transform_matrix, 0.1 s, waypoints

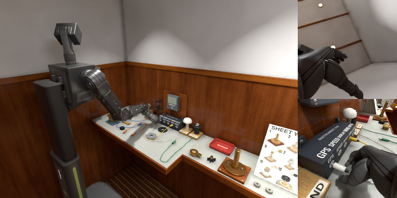R 601 -251 39, 56 4 -83, -4 -100 -7, 15, tips 13 20 104, 13 59 105, 5 37 63, -8 34 54, -18 33 50. L 353 201 487, 52 50 70, 6 79 -61, 81, tips 13 10 103, 18 -89 104, 3 -90 105, -11 -90 102, -24 -88 86. Base. Camera -416 -1002 731, 72 60 -35, 63 -78 -3
right matrix: 0.831 -0.040 0.556 0.601 -0.072 -0.997 0.036 -0.251 0.552 -0.070 -0.831 0.039; gripper: 0.015; thumb: 0.013 0.020 0.104; index: 0.013 0.059 0.105; middle: 0.005 0.037 0.063; ring: -0.008 0.034 0.054; little: -0.018 0.033 0.050
left matrix: 0.853 0.064 0.518 0.353 -0.362 0.788 0.498 0.201 -0.376 -0.613 0.695 0.487; gripper: 0.081; thumb: 0.013 0.010 0.103; index: 0.018 -0.089 0.104; middle: 0.003 -0.090 0.105; ring: -0.011 -0.090 0.102; little: -0.024 -0.088 0.086
base: 0.000 0.000 0.000

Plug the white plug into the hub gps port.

right matrix: 0.816 -0.055 0.575 0.594 -0.082 -0.996 0.022 -0.252 0.572 -0.066 -0.818 0.046; gripper: 0.014; index: 0.012 0.058 0.105; middle: 0.005 0.037 0.062; little: -0.018 0.033 0.049
left matrix: 0.853 0.064 0.518 0.353 -0.362 0.788 0.499 0.202 -0.376 -0.613 0.695 0.487
